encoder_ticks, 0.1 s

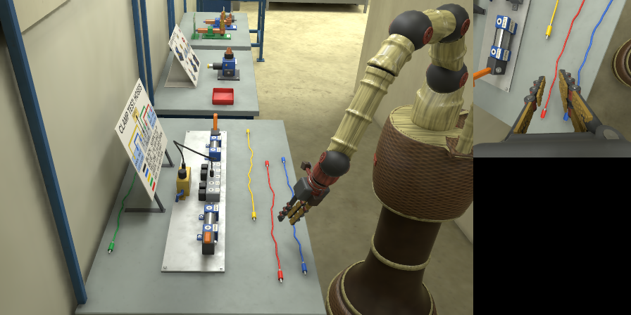R joints -51 29 46 72 -49 33 -25, 519 429 977, 41 -14 -90, -82 -50 -29, 29. Torso joints 417. Base. Camera 519 1502 1880, 13 -83 -54, -98 -18 3
1466,2383,2572,2869,1491,2418,1763,29,417,0,0,2048

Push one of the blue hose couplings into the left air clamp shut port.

1467,2437,2492,2883,1763,2378,1617,29,417,0,0,2048
